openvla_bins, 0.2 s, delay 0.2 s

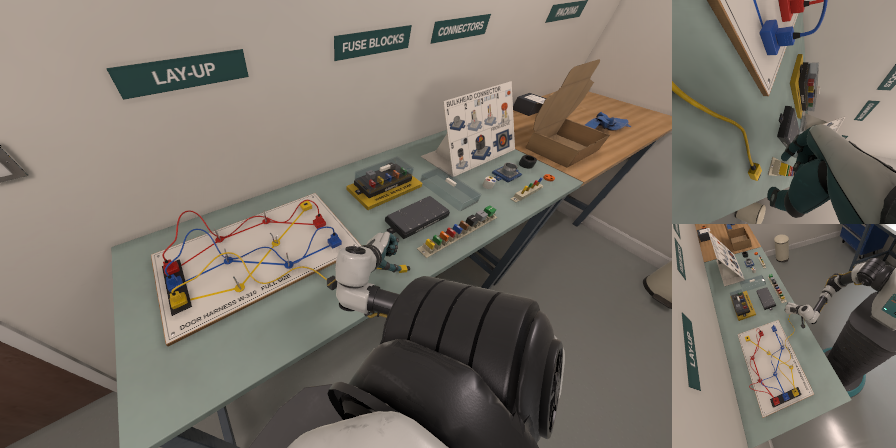R 165 100 766, 76 39 52, -10 -71 70, 25, tips 15 19 124, 15 75 126, 6 44 74, -10 40 66, -22 39 59. Base. Head -52 45. Camera 680, 0 -70 -72

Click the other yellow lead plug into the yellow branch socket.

136 135 139 128 128 128 22 128 131 127 128 125 127 128 128 128 128 128 127 128 128 127 128 128 128 128 128
